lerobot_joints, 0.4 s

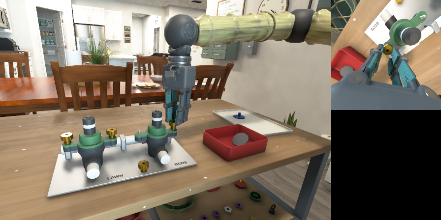R joints 101 20 82 107 99 83 -23, 632 104 918, 0 -1 -100, 95 32 -1, 23. Torso joints 567. Camera 221 424 1105, 79 -53 -31, -55 -83 4
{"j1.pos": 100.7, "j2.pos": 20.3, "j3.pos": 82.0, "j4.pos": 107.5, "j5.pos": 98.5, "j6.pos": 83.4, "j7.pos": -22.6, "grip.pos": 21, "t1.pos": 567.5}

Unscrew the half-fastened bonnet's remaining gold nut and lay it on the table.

{"j1.pos": 99.0, "j2.pos": 19.6, "j3.pos": 84.0, "j4.pos": 106.0, "j5.pos": 97.5, "j6.pos": 85.1, "j7.pos": -70.5, "grip.pos": 17, "t1.pos": 566.6}
